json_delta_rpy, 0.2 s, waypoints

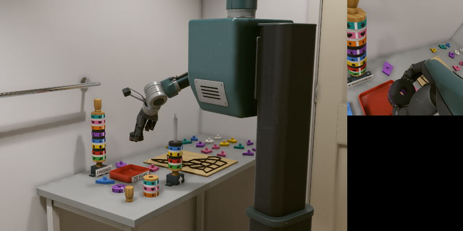R 680 -90 172, 20 23 -95, 82 -58 3, 47, tips 15 15 124, 24 78 125, 7 76 125, -10 43 56, -22 42 51. Base. Camera -722 771 557, 79 -58 -18, -59 -81 0

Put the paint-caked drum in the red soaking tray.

{"arm": {"position": {"x": 15.0, "y": 11.5, "z": -48.9}, "rotation": {"roll": -0.2, "pitch": -0.3, "yaw": -7.5}, "grip": 0.34, "thumb": {"thumb_x": 0.9, "thumb_y": 16.4, "thumb_z": -2.7}, "index": {"index_x": -0.8, "index_y": -8.5, "index_z": -1.1}, "middle": {"middle_x": -0.2, "middle_y": -8.6, "middle_z": -2.0}, "ring": {"ring_x": -0.1, "ring_y": 0.2, "ring_z": -0.3}, "little": {"little_x": 0.7, "little_y": -0.8, "little_z": -0.1}}}
